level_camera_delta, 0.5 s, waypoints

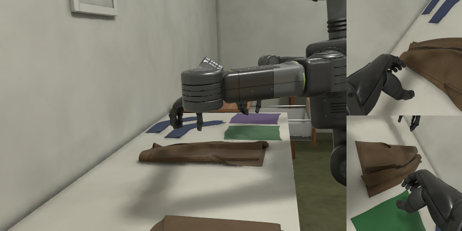R 316 314 1438, 0 100 0, -92 0 -40, 40, tips 15 19 124, 21 74 125, 4 74 125, -12 75 122, -28 77 109. L 36 294 1168, 0 100 1, 77 1 -64, 70, tips 15 -4 124, 21 -89 126, 4 -89 125, -13 -89 122, -27 -89 109. Base. Camera 1227, -1 21 98, 100 7 0

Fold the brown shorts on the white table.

R501500501500500500499t500500500i500500500m500500500r500500500l500499500 L501500501500500500501t500500500i500500500m500500500r500500500l499497499 B496381507
